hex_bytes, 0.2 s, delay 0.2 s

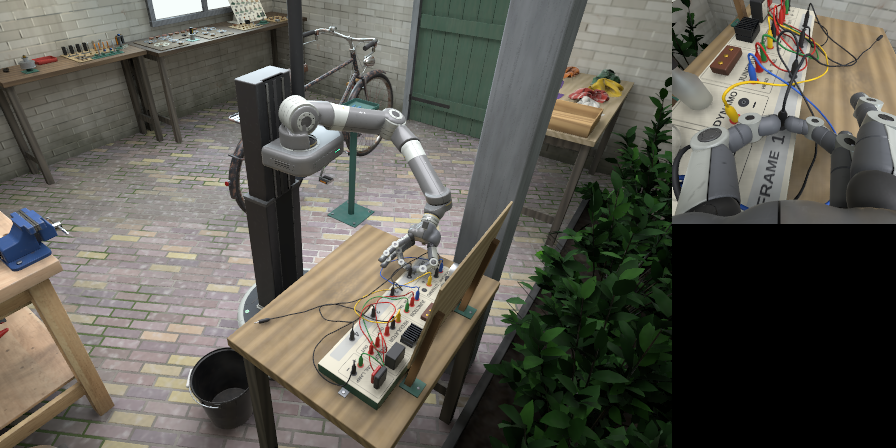R 257 979 1085, -41 53 -74, -89 -4 46, 4, tips 0 -16 159, 30 95 176, 0 11 161, -30 95 176. Base. Camera 1039, 0 59 81, 100 -1 0

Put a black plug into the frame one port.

80F7FF8008106AF7FEDFA8007D28118008427D080084E81980086B7B2800800800
